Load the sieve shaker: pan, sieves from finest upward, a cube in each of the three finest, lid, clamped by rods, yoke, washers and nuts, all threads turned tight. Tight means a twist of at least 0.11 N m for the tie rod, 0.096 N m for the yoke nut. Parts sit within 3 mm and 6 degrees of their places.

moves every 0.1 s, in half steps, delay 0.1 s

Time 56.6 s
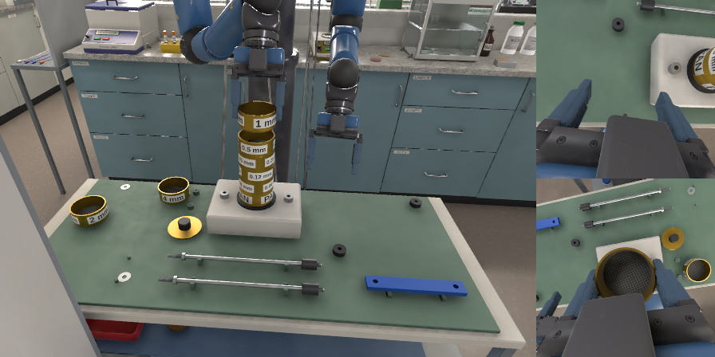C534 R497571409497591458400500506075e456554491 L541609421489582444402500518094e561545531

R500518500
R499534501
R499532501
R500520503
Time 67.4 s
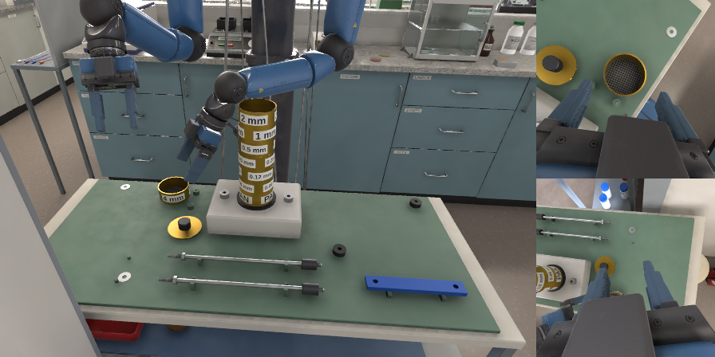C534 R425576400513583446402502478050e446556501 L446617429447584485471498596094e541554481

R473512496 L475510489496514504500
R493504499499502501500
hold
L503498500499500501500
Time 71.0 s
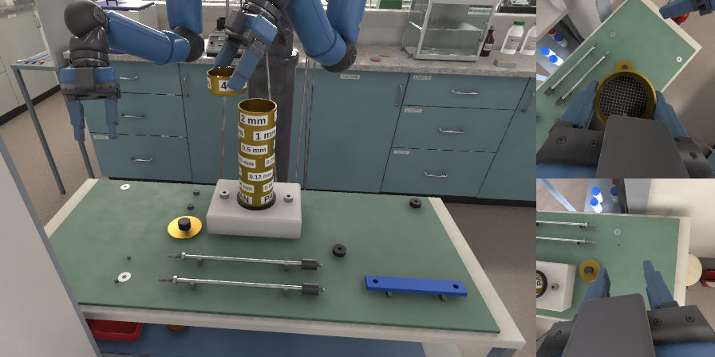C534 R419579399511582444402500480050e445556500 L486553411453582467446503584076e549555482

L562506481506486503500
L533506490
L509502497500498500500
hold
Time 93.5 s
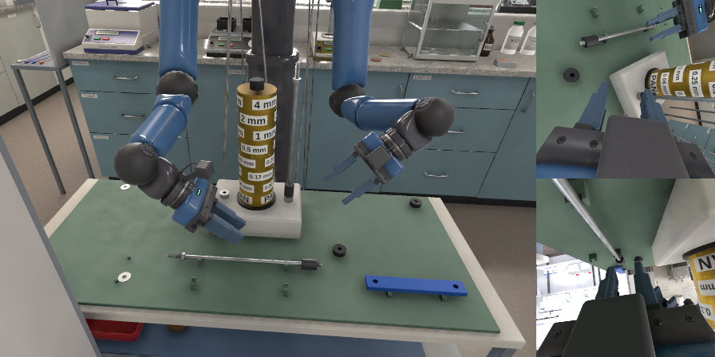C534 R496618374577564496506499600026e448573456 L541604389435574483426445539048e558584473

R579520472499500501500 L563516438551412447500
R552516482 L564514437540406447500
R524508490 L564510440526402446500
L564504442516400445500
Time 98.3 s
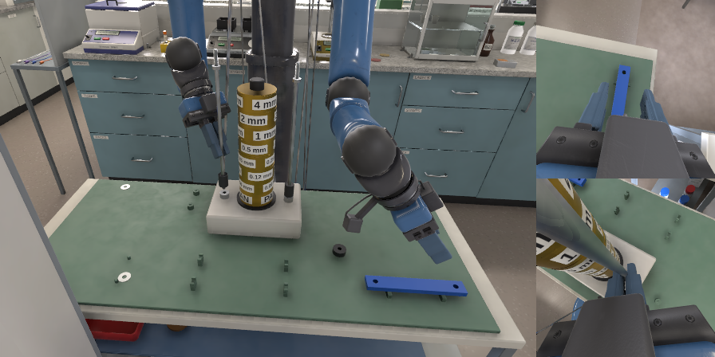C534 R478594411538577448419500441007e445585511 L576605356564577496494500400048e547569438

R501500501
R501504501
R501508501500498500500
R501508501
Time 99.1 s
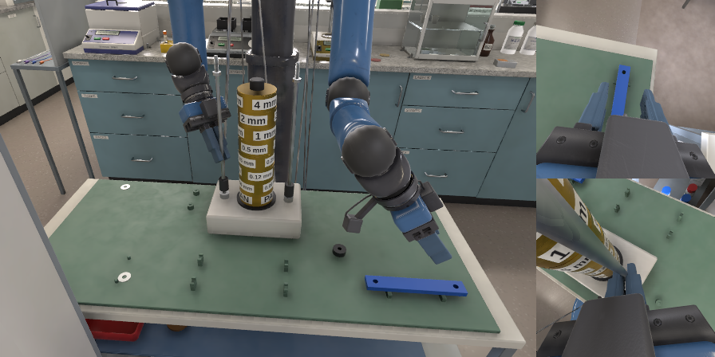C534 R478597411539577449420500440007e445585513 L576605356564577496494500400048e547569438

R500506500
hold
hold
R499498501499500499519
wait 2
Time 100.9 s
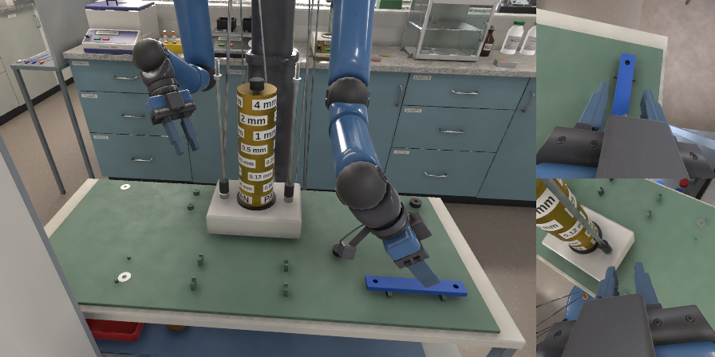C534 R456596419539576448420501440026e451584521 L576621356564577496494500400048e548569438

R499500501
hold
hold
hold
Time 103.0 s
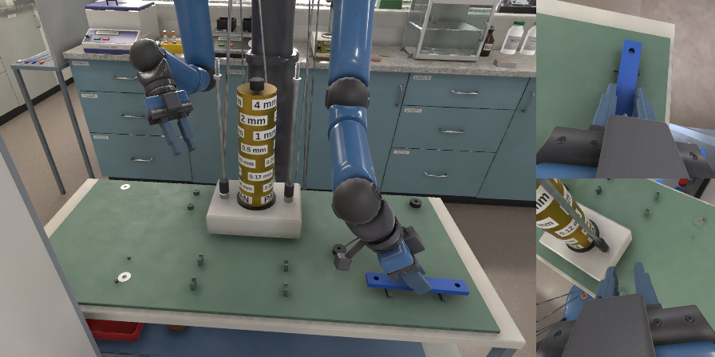C534 R456596419539576448420500440026e451584521 L576626357562578493488501401027e548571440

L515464518514556517500
L520466523514570520500
L521466524511584520500
L521466527508594517500
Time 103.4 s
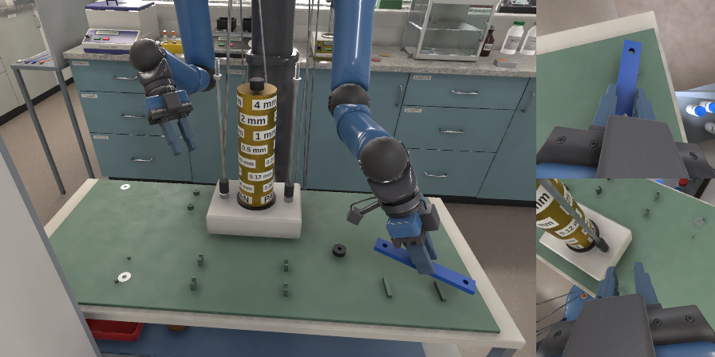C534 R456596420539576448420500440026e451584521 L580618361541587474440505420027e554579456

L520468528501598513500
L517470528493596507500
L515470527484594501500
L513472524480582497500
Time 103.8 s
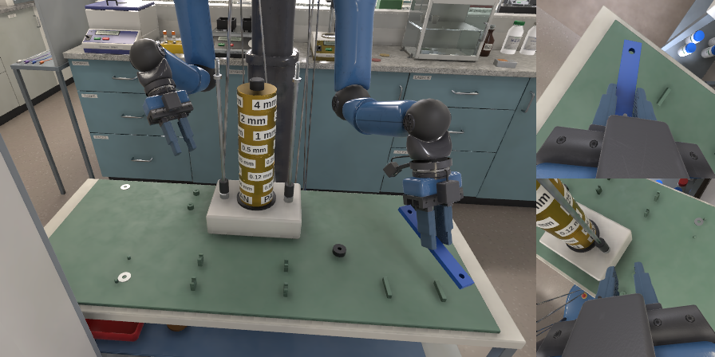C534 R456596420539576448420500440026e451584521 L584612368508587452402498480027e559584470

L510476518482562496500
L507486510487538496500
L503494503494518497500
hold
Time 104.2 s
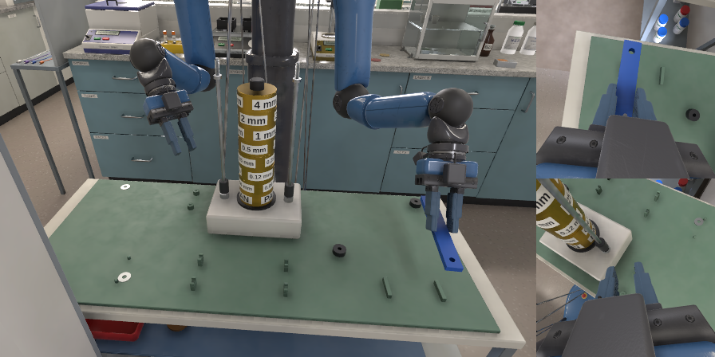C534 R456596420539576448420500440026e451584521 L585608370493582443401500513027e560584474

hold
hold
R500496500 L500496503
R500486500e500488500 L500486503e499488501
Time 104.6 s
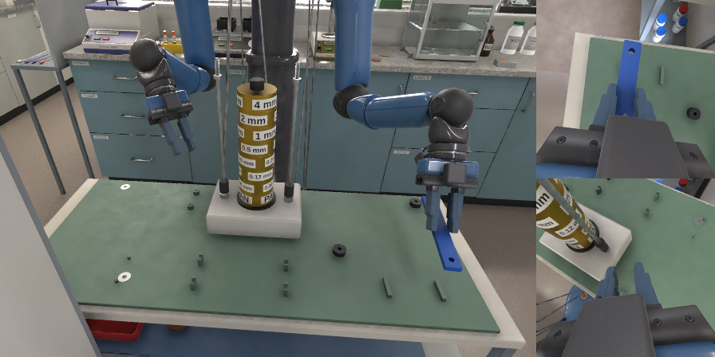C534 R456596420539576448420500440026e451584521 L585608370493582443401500513027e560584474

R500472500e500470500 L500472500e500470500
R500458500e500460500 L500458500e501460499
R500448500e499460496 L500448500e500458497
R499450501e499460496 L500450500e501458499
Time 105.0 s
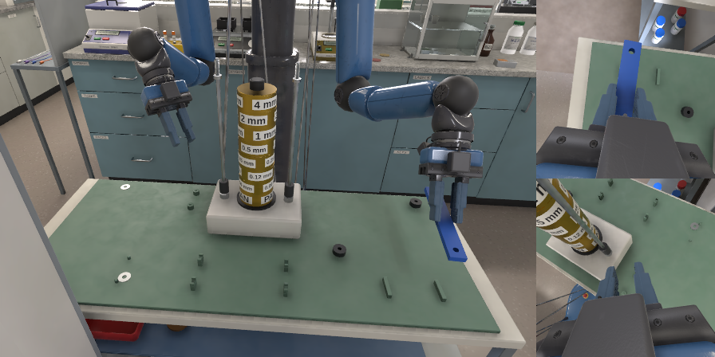C534 R456587419539576448420500440026e451577520 L585599370493582443401500513027e560577474

R499458501e500460500 L500456500e500458500
R500460500e500460500 L500458500e500460500
R500460500e499460501 L500460500e499460501
R500460500e499460501 L500462500e499460501
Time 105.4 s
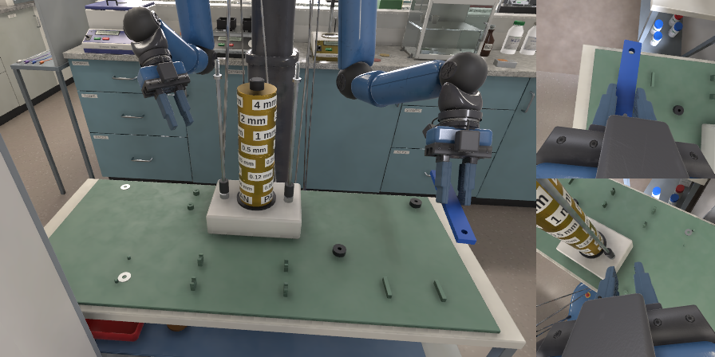C534 R456578419539576448420500440026e451568520 L585590370493582443401500513027e560568474

R500460500e499460501 L499462501e499460501
R500462500e499460501 L499460501e499460501
R500468500e500458506 L500466500e500460503
R501482501e501468507 L500480500e499470504
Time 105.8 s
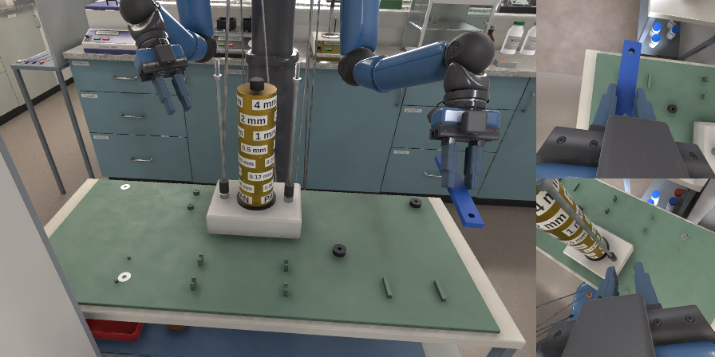C534 R456570419539576448420500440026e451559520 L585582370493582443401500513027e560559474

hold
hold
hold
L500498500
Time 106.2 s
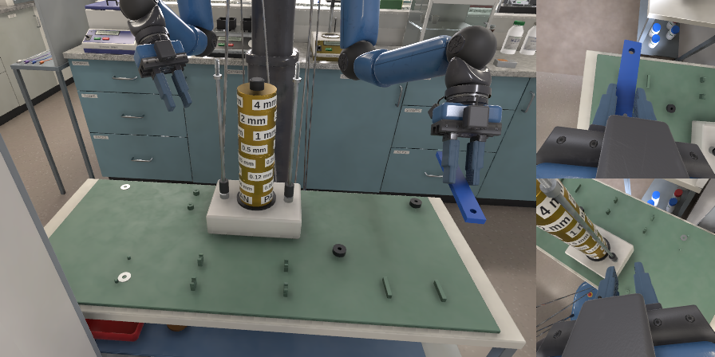C534 R456569420539576448420500440026e451557521 L585581370493582443401500513027e560557474

hold
B498501499
B494504494
B488509487
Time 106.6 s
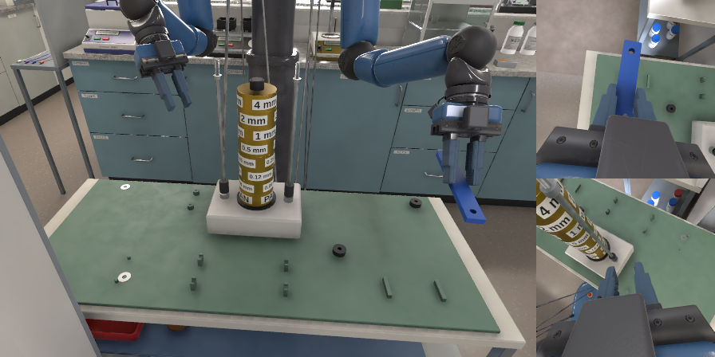C534 R456569420539576448420500441026e452557522 L585581370493582443401501513027e560557475

R501496504 B481513481
B475518476
L506496506499500501500 B469521471
B465525466
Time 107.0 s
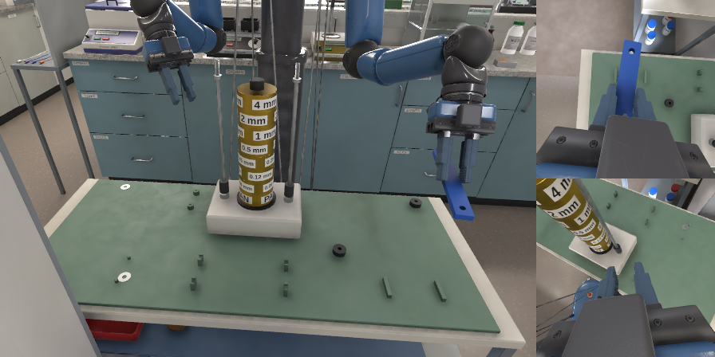C534 R458569433535576446416501446026e461557535 L583581374489582444402500521027e566557480

L503498503 B462527462
B461529459
B459530458
B458531458
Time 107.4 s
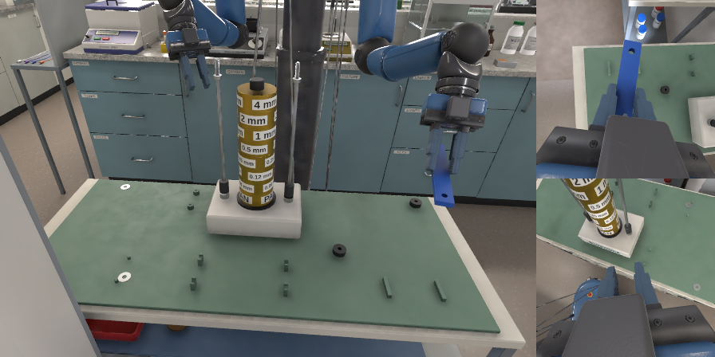C534 R463569455528576442410500457026e478557555 L580581381482582445405500532027e576557488

B459531458
B461529459
B462527462
B465525465
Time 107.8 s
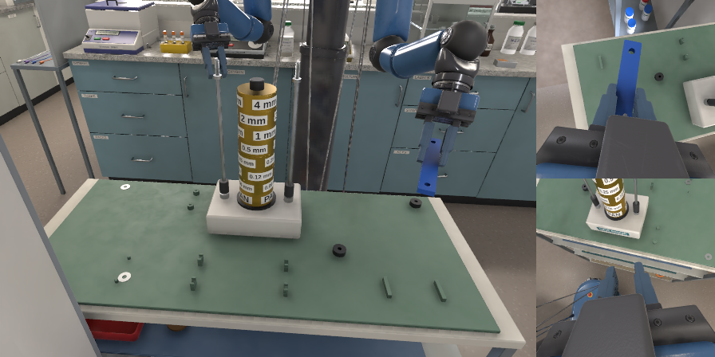C534 R472569476520576439405500469026e499557574 L578581388475582448410500544027e587557495

B470522470
B475518475
B480513480
B487509486
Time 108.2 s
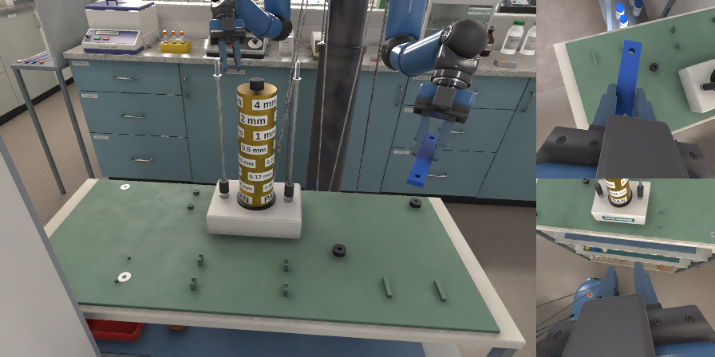C534 R479569489515576437403500477026e514557584 L578581393471582450414500551027e595557498

B493505493
hold
hold
hold
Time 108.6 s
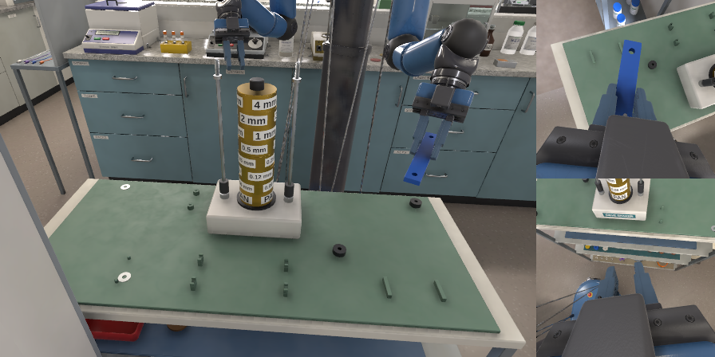C534 R480569491515576437402500478026e516557585 L577581393470582451415500552027e596557499

hold
hold
hold
R511488480500486511504
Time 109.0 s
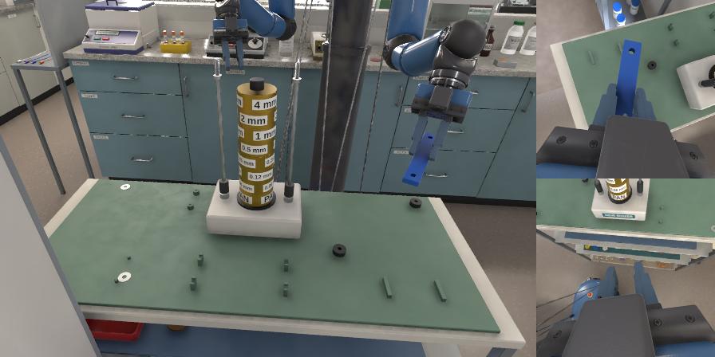C534 R480569491515576437403500478026e516557585 L577581393470582451415500552027e596557499

R522478453498470524500
R532468424497452537500
R542458403497438548500
R547452394495430552500
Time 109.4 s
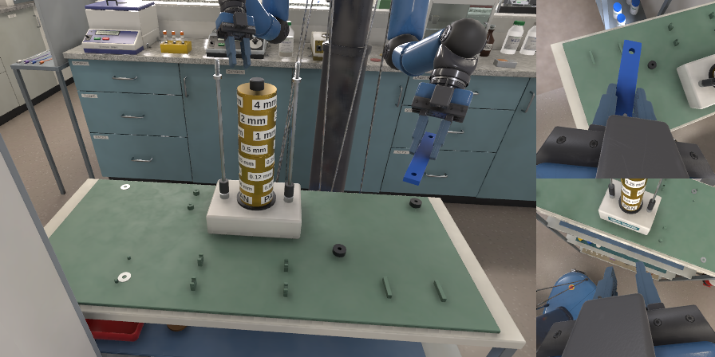C534 R486562476514579441419475447030e505559572 L577581394470582451415500552027e596557499

R549450396495428552500
R550448397497428551500
R552448399497428548500
R550448400497426545500
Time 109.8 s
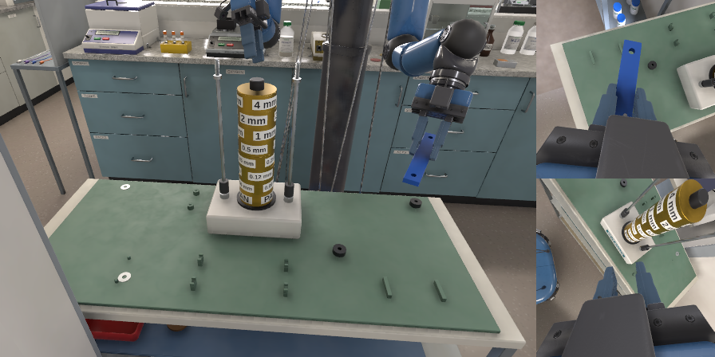C534 R497551452514584447473452417030e500554543 L577581393470582451415500552027e596557499

R549450399497424545500
R549452396497422545500
R549456396500420545500
R546464398505414545500
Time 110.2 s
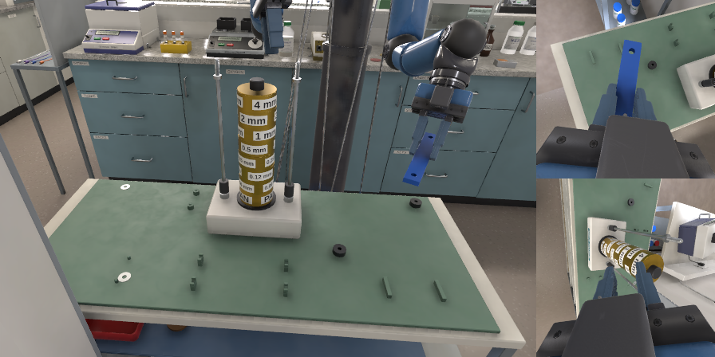C534 R508541429514588455541454421030e502541517 L577581393470582451415500552027e596557499

R542474403511412545500
R530490428520422537500
R519504453529434530500
R512510466532442527500
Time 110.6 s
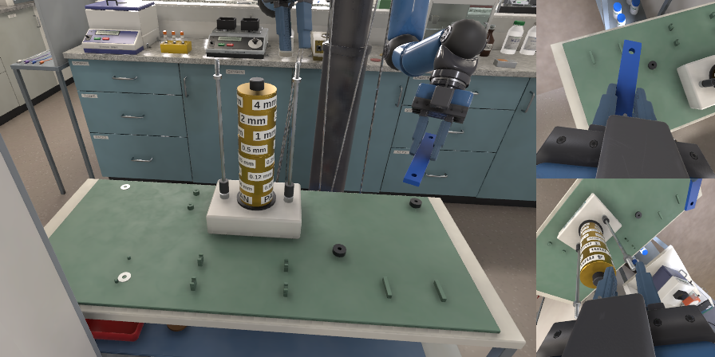C534 R515538413508597477588482456030e507520496 L577581393470582451415500552027e596557499

R506512477532450521500
R503516492531460514500
R499510499520478509500
hold
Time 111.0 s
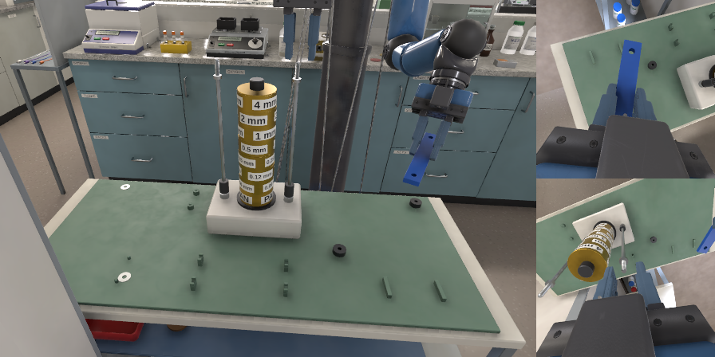C534 R516541409500600500599500483030e511502487 L577581393470582451415500552027e596557499

hold
hold
hold
hold
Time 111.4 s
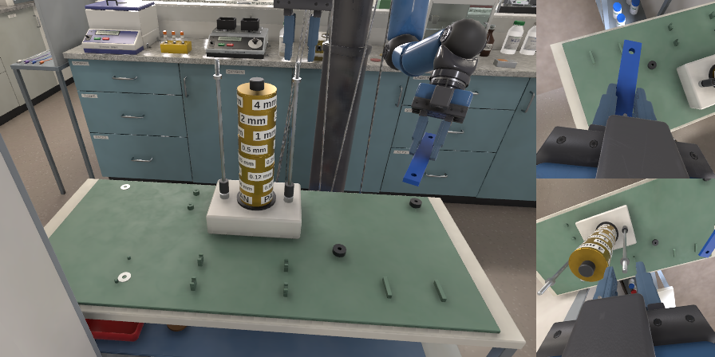C534 R516541410500600500599500483030e511502487 L577581393470582451415500552027e596557499

hold
hold
R497518500
R497536500
R497544500
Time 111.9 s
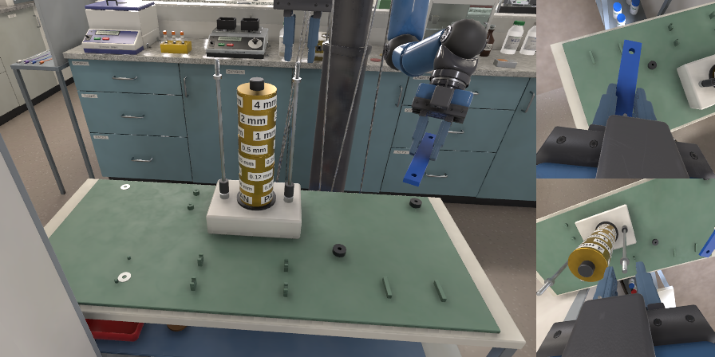C534 R516544409500600500598500483030e510503487 L577581393470582451415500552027e596557499

R499546499
R499538499
R500524500500500500470
R500510500
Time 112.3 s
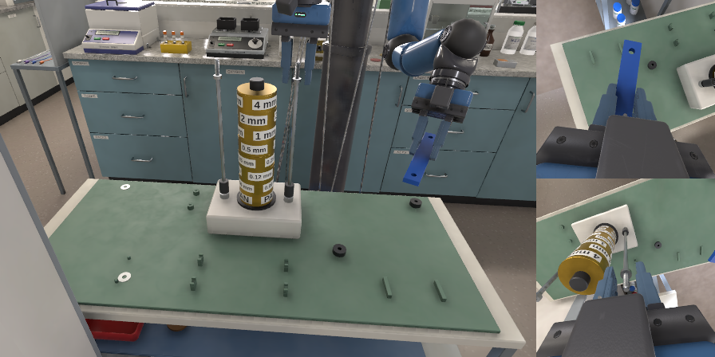C534 R515553409500600500598500483030e510505488 L577581393470582451415500552027e596557499

hold
hold
hold
hold
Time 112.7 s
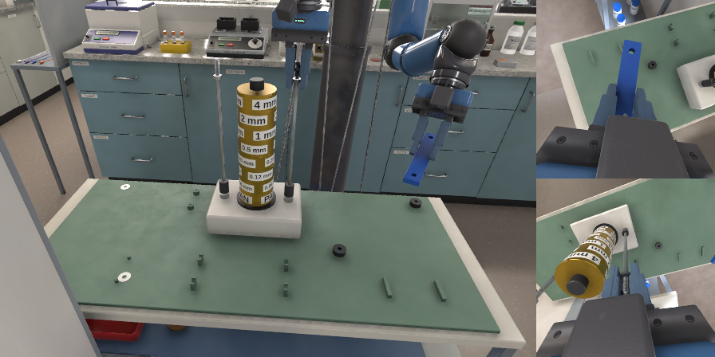C534 R515553409500600500598500483015e510505488 L577581393470582451415500552027e596557499

R501498501499508499500
R501498501499550499500
R500498500500594500500
R500498500500614500500
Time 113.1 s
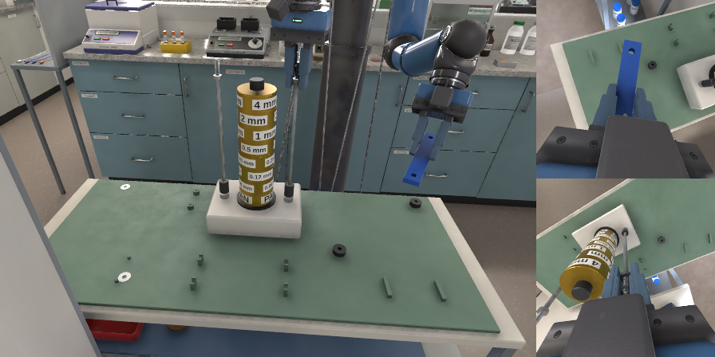C534 R515554409500600500586500448015e510505488 L577581393470582451415500552027e596557499

R501498501500618500500
R501498501500618500500
R500498500500618500500
R500498500500620500500
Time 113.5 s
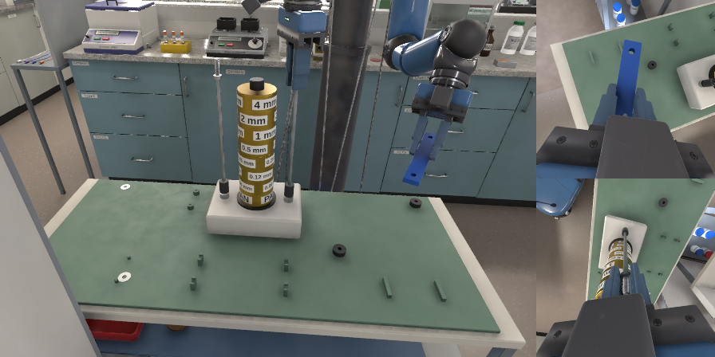C534 R515554409500600500513500401015e510505488 L577581393470582451415500552027e596557499

R501498501500620500500
R500498500500618500500
R500498500500618500500
R500498500500620500500
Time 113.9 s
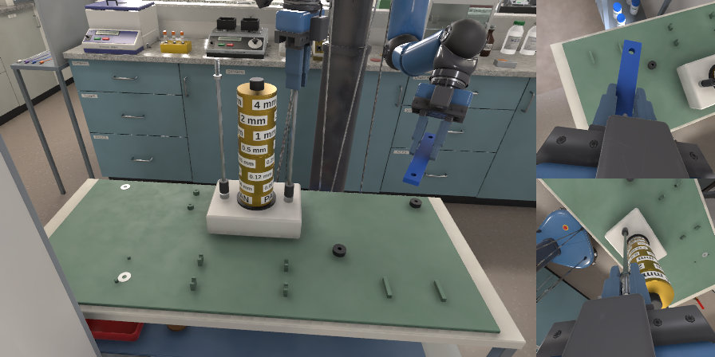C534 R515554409500600500431500428015e510505488 L577581393470582451415500552027e596557499

R501498499500620500500
R501498499500618500500
R500498500499618501500
R499498499499618501500
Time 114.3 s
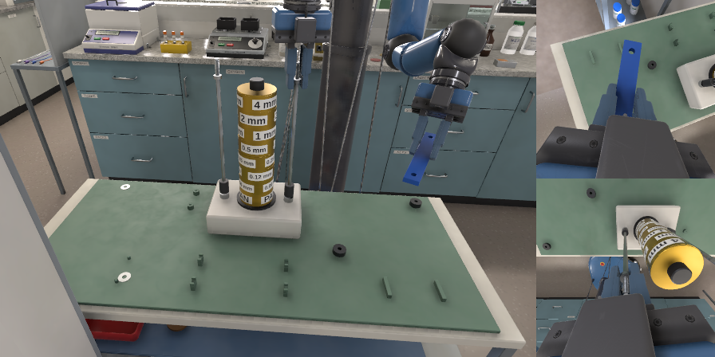C534 R515554409500600500400500510015e510505488 L577581393470582451415500552027e596557499

R499498499500618500500
R499498499500620500500
R499498499500620500500
R499498499500618500500
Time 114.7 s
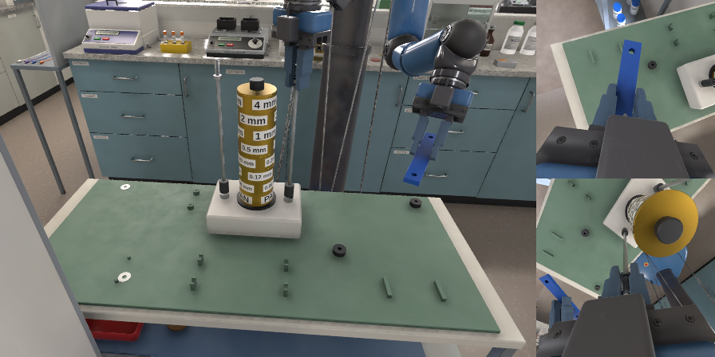C534 R516554409500600500446500584015e510505488 L577581393470582451415500552027e596557499

R499498499500618500500
R499498499500618500500
R500498500500620500500
R499498501500620500500
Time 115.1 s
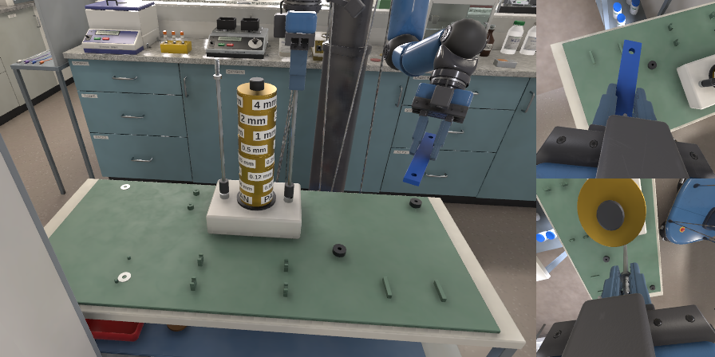C534 R516554409500600500532500595015e510505488 L577581393470582451415500552027e596557499

R499498501500618500500
R499498501500618500500
R499498501500612500510
R499498501500570500509
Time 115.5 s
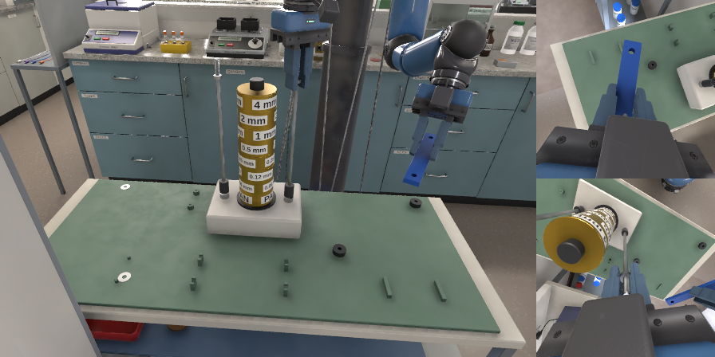C534 R516554409500600500593500536015e510505488 L577581393470582451415500552027e596557499

hold
hold
R501500501500492500500
R501500501500450500500
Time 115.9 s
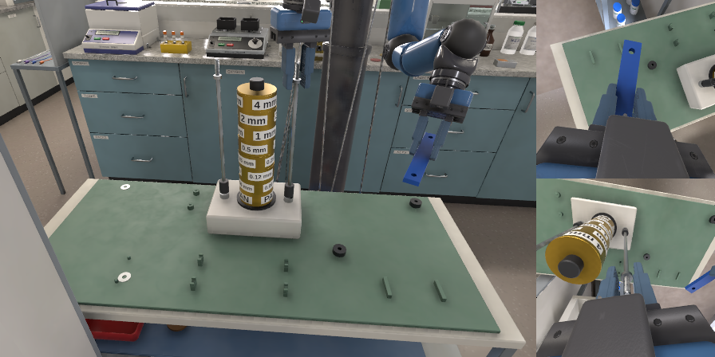C534 R515554409500600500596500528024e510505488 L577581393470582451415500552027e596557499

R501500501500406500500
R500500500500386500500
R500500500500382500500
R499498501500380500500
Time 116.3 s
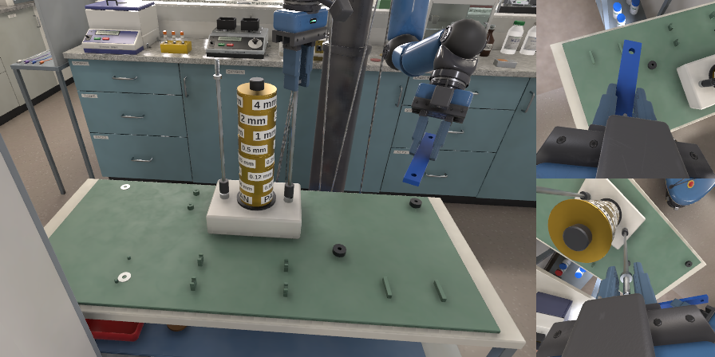C534 R515554409500600500548500588024e510505488 L577581393470582451415500552027e596557499

R499498501500380500500
R500500500500382500500
R500500500500382500500
R501498501500382500500
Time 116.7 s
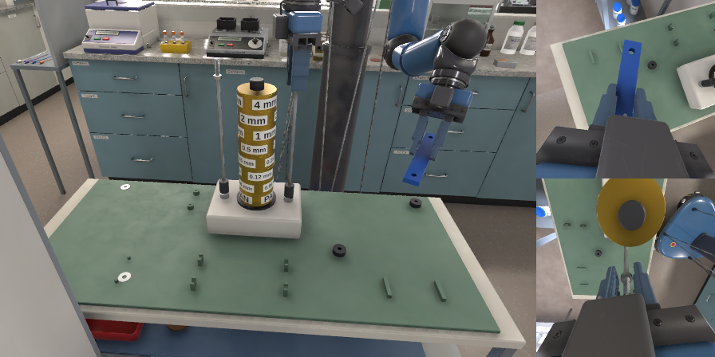C534 R515554409500600500460500592024e510505488 L577581393470582451415500552027e596557499

R501498501500382500500
R500498500500382500500
R499498501500380500500
R499498501500380500500
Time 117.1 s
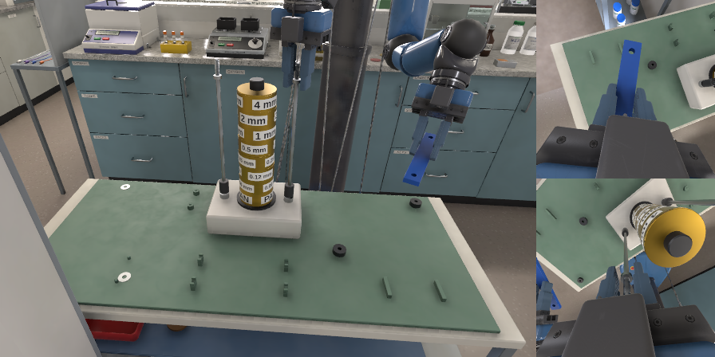C534 R515553409500600500403500526024e510505488 L577581393470582451415500552027e596557499

R500500500500382500500
R500500500500382500500
R501500501500382500500
R501498501500382500500
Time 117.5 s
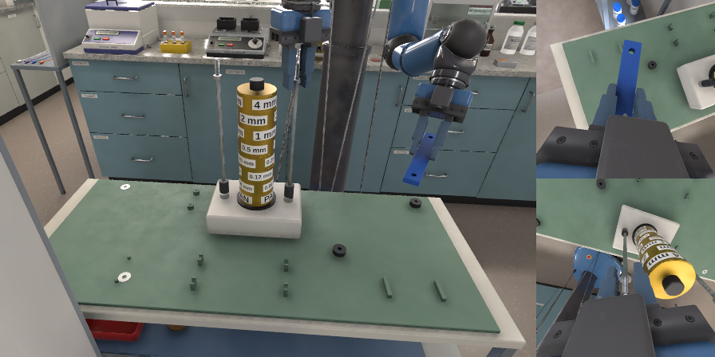C534 R515554409500600500420500441024e510505488 L577581393470582451415500552027e596557499

R501498501500382500500
R500498500500382500500
R499500501500380500500
R499500501500382500500
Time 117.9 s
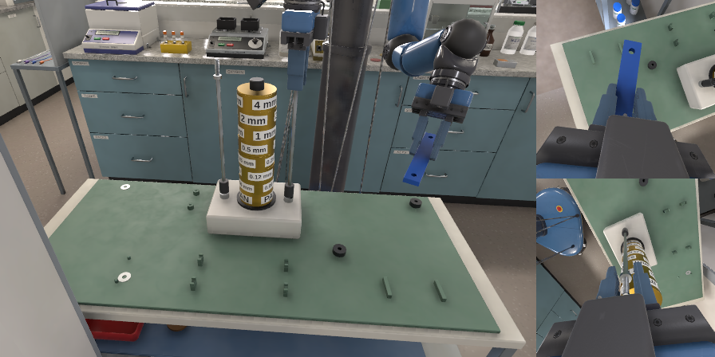C534 R515553409500600500497500400024e510505488 L577581393470582451415500552027e596557499

R500500500500382500500
R500498500500382500500
R500498500500382500500
R501498501499380499500
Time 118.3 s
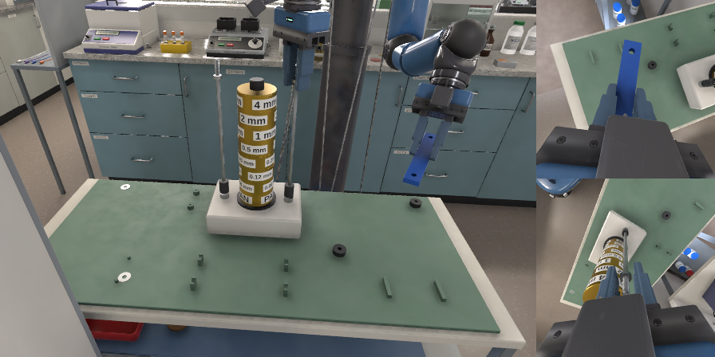C534 R515553409500600501576500435024e510505488 L577581393470582451415500552027e596557499

R501498501499388499476
R499500501500432500500
hold
R500500500500496500500
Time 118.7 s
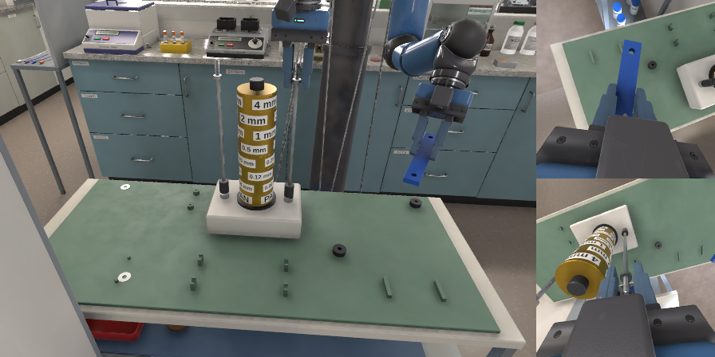C534 R515553409500600500598500482022e510505488 L577581393470582451415500552027e596557499

hold
hold
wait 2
R500498500500550500500
R500498500500600500500
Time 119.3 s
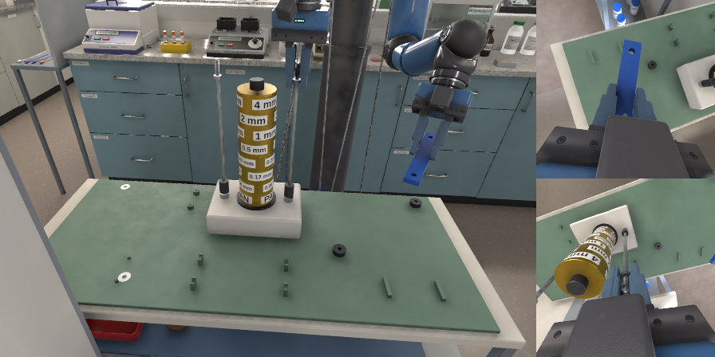C534 R515553409500600500598500478015e510505488 L577581393470582451415500552027e596557499

R500498500500618500500
R500498500500620500500
R500498500500618500500
R500498500500618500500
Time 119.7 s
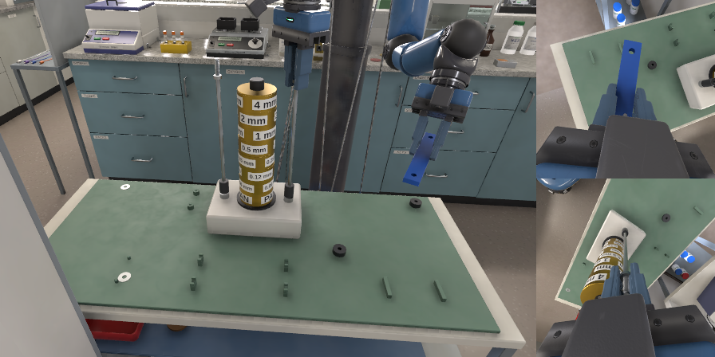C534 R515553409500600500545500411015e510505488 L577581393470582451415500552027e596557499

R500498500500620500500
R500498500500618500500
R500498500500618500500
R500500500500618500500
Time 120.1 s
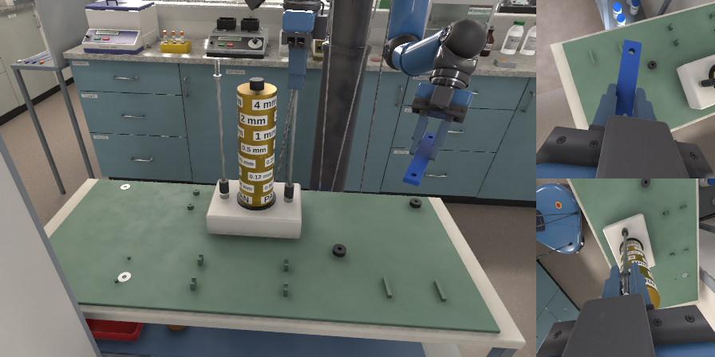C534 R515554409500600500458500409015e510505488 L577581393470582451415500552027e596557499

R500500500500620500500
R500500500500620500500
R500500500500618500500
R500500500500618500500
